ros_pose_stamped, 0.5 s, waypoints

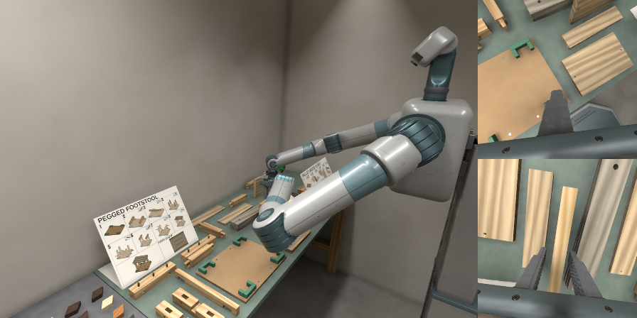R 724 -174 92, 0 0 -100, 100 0 0, 44. L 530 121 165, 23 -23 -95, -39 -91 12, 0. Base. Camera 27 1078 823, 57 -77 -31, -80 -60 1
right_pose: {position: {x: 0.7242, y: -0.1739, z: 0.0916}, orientation: {x: -0.708, y: -0.706, z: -0.001, w: 0.001}}
right_gripper: {position: 0.0437}
left_pose: {position: {x: 0.5303, y: 0.1211, z: 0.1650}, orientation: {x: 0.968, y: -0.190, z: 0.137, w: 0.091}}
left_gripper: {position: 0.0000}
base: {forward: 0.0000, left: 0.0000, turn_left: 0.000}

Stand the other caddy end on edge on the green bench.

right_pose: {position: {x: 0.7230, y: -0.1740, z: 0.1383}, orientation: {x: -0.708, y: -0.706, z: -0.002, w: 0.002}}
left_pose: {position: {x: 0.4789, y: 0.0684, z: 0.0988}, orientation: {x: 0.977, y: -0.178, z: 0.028, w: 0.112}}
left_gripper: {position: 0.0001}
base: {forward: 0.0001, left: -0.0001, turn_left: 0.000}
